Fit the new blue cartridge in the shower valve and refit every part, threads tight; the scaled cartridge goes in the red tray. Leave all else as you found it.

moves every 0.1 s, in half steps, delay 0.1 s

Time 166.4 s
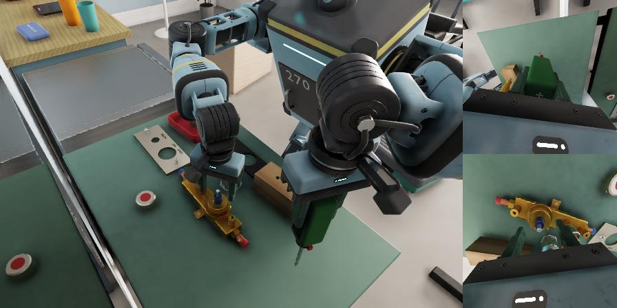C543 R498642366500600500406500533063e476583440 L535597317500600500404500471041e610561321

R493478556502464501500
R487492584502452501493
R487506598501446498500
R489518601501442498500
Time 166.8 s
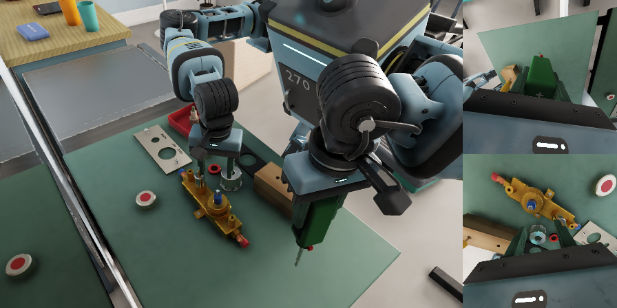C543 R497636378499600500400499509056e468579449 L535597317500600501404500471041e611561321

R488534596502442499500
R488548588502442501500
R490564574502442501500
R494574559502446499497
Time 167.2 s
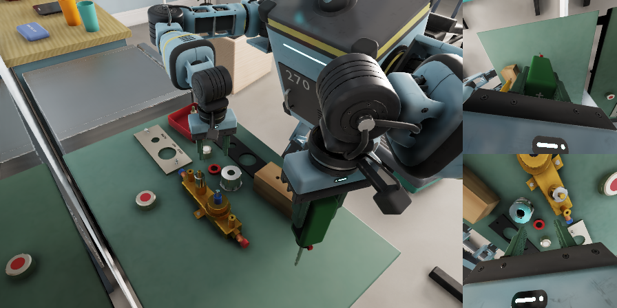C543 R494645400499600500408499460056e456585469 L535597317500600500404500471041e611561321

R496568536501458498500e491528526
R498550516500470500500
R499526504500484500500
hold
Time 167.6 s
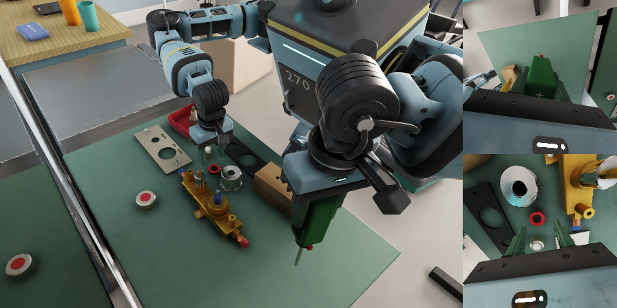C543 R493658407500600500423500436053e455590473 L535597317500600500404500471041e610561321

R500500500
hold
hold
R502512501
R504526501
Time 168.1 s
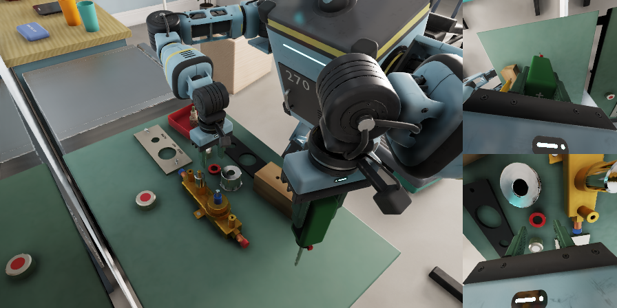C543 R493659407500600500424500435053e455590473 L535597317500600500404500471041e610561321

R506530502
R506528502
R504530501
R500528500
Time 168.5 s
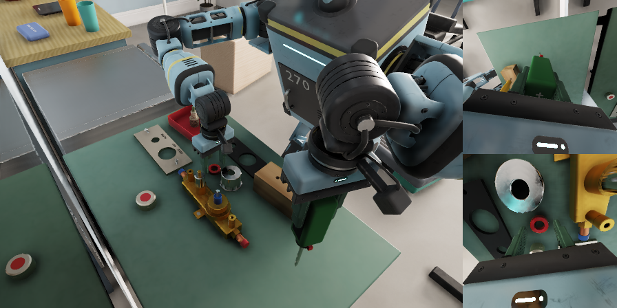C543 R494665407500600500424500435053e455593472 L535597317500600500404500471041e610561321

R500518500502500501500
hold
hold
R500500500500500500474
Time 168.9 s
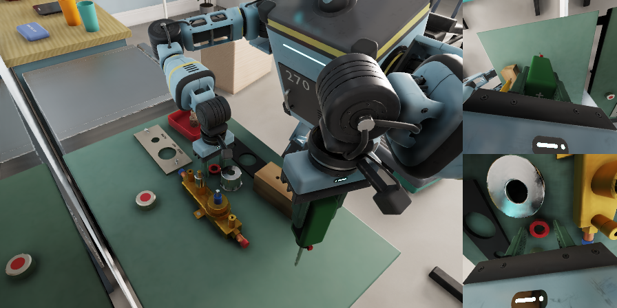C543 R494668407500600501424501435053e456595472 L535597317500600500404500471041e610561321

hold
hold
hold
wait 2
R500476500
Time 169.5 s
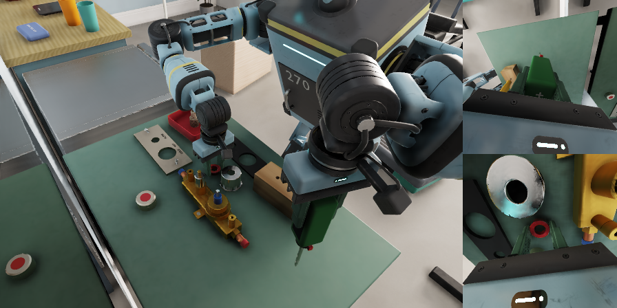C543 R494668407500600501424501435037e456595472 L535597317500600500404500471041e610561321

R502450494
R502428478500502500500
R505418458500502500500
R508422436
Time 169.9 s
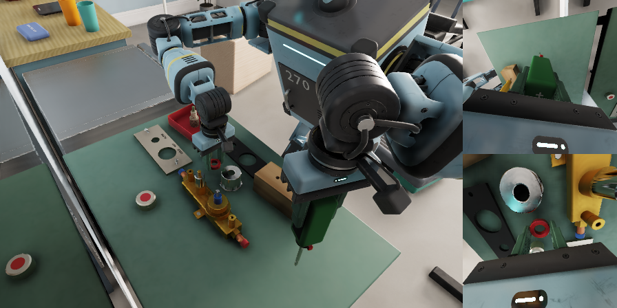C543 R494656404500600500423500436037e456588468 L535597317500600500404500471041e610561321

R509434422500502500500
R510446411
R509456407
R510466403498502499500
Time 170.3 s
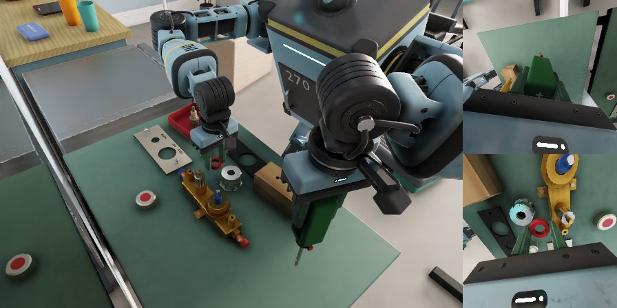C543 R496643389500600501423501437037e462584457 L535597317500600500404500471041e610561321

R510476405
R509488424
R506498448
R501502475
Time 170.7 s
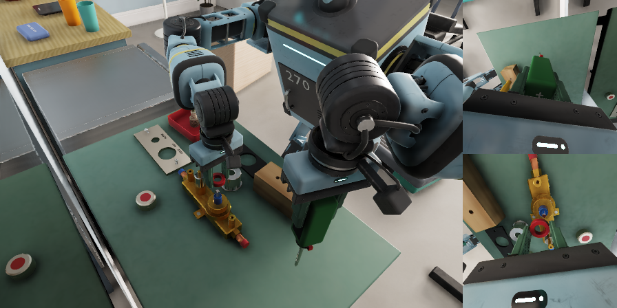C543 R499638369501600501422501437037e473582442 L535597317500600500404500471041e610561321

hold
hold
R500500500
hold
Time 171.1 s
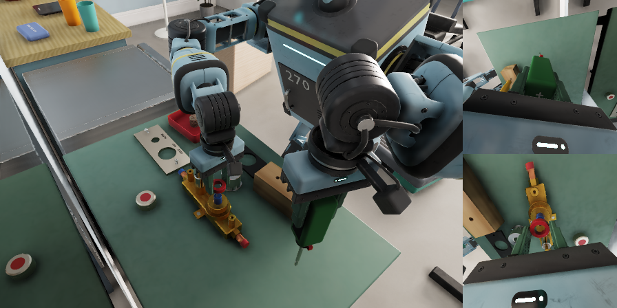C543 R499638366500600500422500437037e476582440 L535597317500600500404500471041e610561321

R500502500
R500512500
R500522500
R500528500
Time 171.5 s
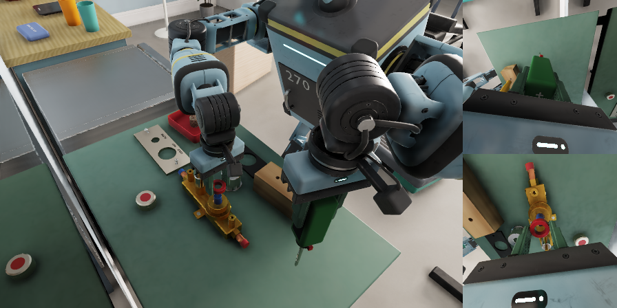C543 R499639366500600500422500437037e476583439 L535597317500600500404500471041e610561321

R498530499
R500530500
R500530500
R499530502e500508500
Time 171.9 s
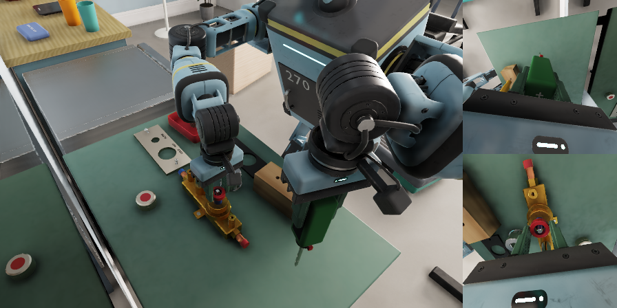C543 R499646366500600500422500437037e476586439 L535597317500600500404500471041e610561321

R499534502
R499534502
R499530502
R499526502
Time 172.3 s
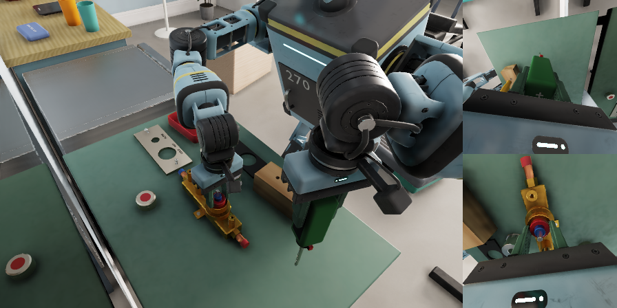C543 R499651366501600500422500437037e476588439 L535597317500600500404500471041e610561321

hold
hold
hold
R499514502
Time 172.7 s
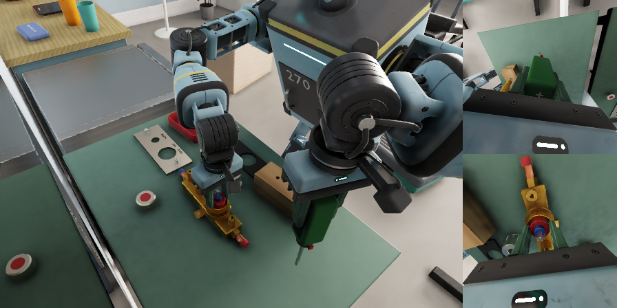C543 R499651366501600500422500437037e476588439 L536597317500600500404500471041e610561321

R499502502
R499500502
R499500502501502502516
hold
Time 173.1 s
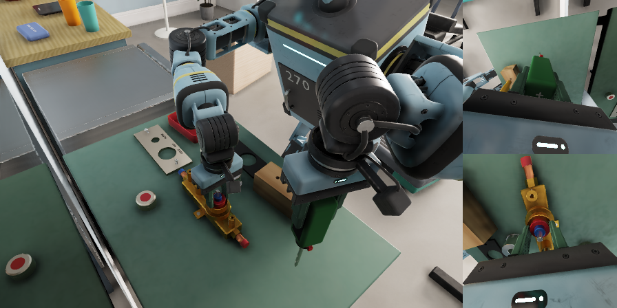C543 R498651366500600500422500438044e476588439 L535597317500600500404500471041e610561321

R500500500500500500500
hold
hold
hold
R502476501
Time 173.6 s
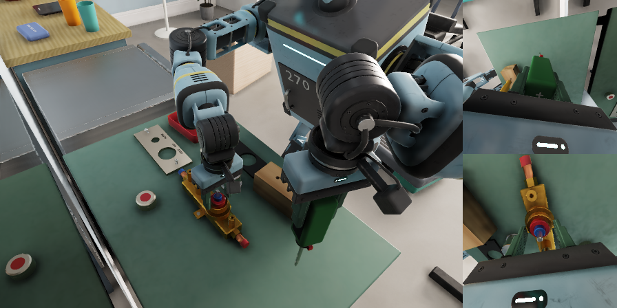C543 R498651366500600500422500438053e476588439 L535597317500600500404500471041e610561321

R502454501
R501442502
R502446509500502500507
R510468532500510500500
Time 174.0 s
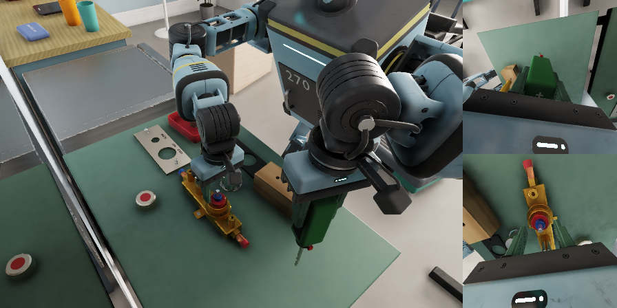C543 R499643366500600500422500438053e476584439 L535597317500600500404500471041e610561321

R517496557500518500511
R522516577500524500500
R525530588500526500503
R525542588500528500500
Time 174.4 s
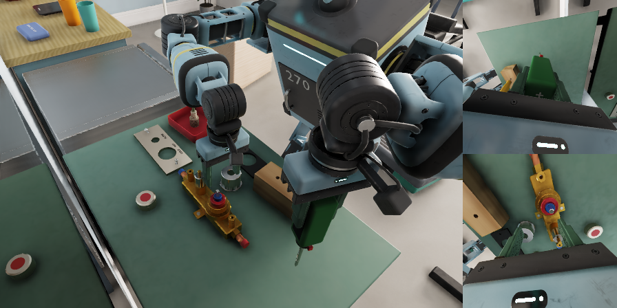C543 R502640377499600500415499448069e469582447 L535597317500600500404500471041e610561321

R523550581500528500500
R517548557502522499500
R508540529502514499500
R503524511
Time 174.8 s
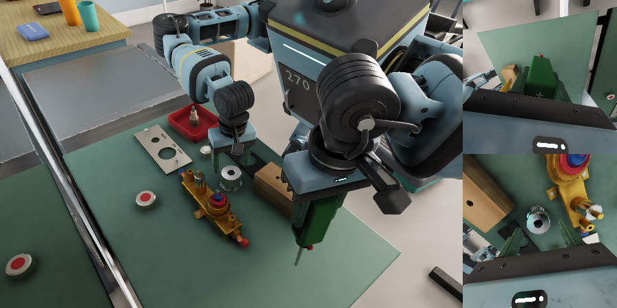C543 R507651394500600500406500466072e462587457 L535597317500600500404500471041e610561321

R501508504500502500500
hold
R500500500
hold
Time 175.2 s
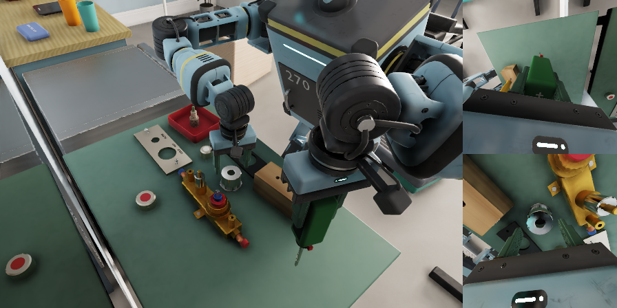C543 R507653395500600500405500468072e462588457 L535597317500600500404500471041e610561321

hold
R500518500
R500536500
R500544500
R500538500
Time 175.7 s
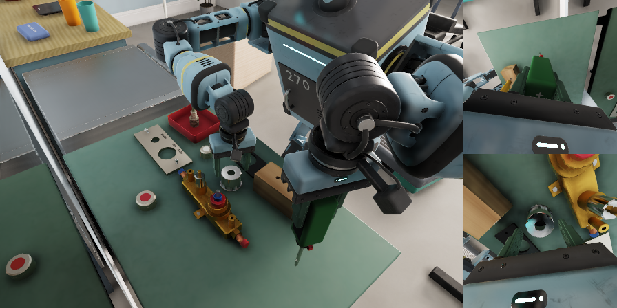C543 R507657395500600500405500468072e462590457 L535597317500600500404500471041e610561321

R500524500
hold
hold
R502500501500500500479
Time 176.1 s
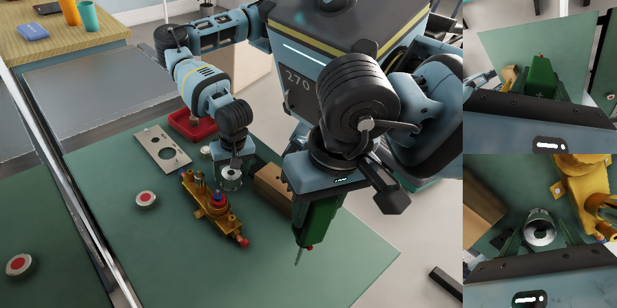C543 R507662395500600500405500468072e462593457 L535597317500600500404500471041e610561321

hold
hold
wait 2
R499498502500500500493
R499498502500500500504
